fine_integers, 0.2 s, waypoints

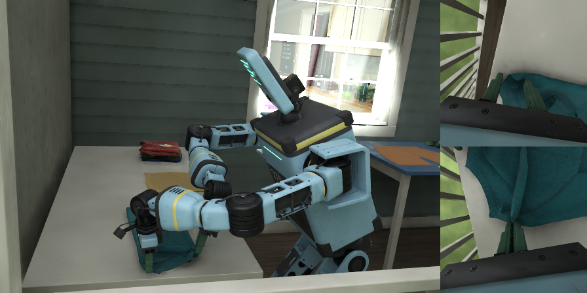R 432 105 838, 25 0 -97, 6 -100 1, 4. L 601 156 823, -5 -5 -100, 7 -100 5, 42. Base. Camera 716 1293 1514, -26 -93 -26, -97 25 8
43215,10486,83777,31113,1014,3953,382,60125,15566,82338,30864,1099,-858,4177,0,0,0

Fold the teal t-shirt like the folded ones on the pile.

43217,10482,83766,31131,992,3929,553,60156,15667,81738,30817,1047,-867,4177,9,-20,1
